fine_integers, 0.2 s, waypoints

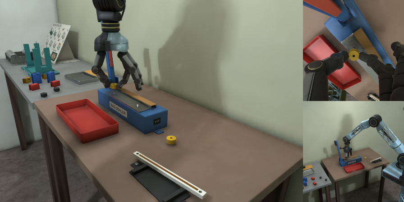R 755 197 111, 0 0 -100, 54 -84 0, 21, tips 0 -23 175, 30 94 176, 0 22 178, -30 94 176. Camera 171 -388 355, 76 54 -36, 58 -81 1
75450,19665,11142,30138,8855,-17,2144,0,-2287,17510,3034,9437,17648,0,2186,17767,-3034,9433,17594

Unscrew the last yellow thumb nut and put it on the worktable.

70242,14193,12025,30183,8717,-10,695,0,-1123,17123,3034,9428,17656,0,385,17060,-3034,9450,17581
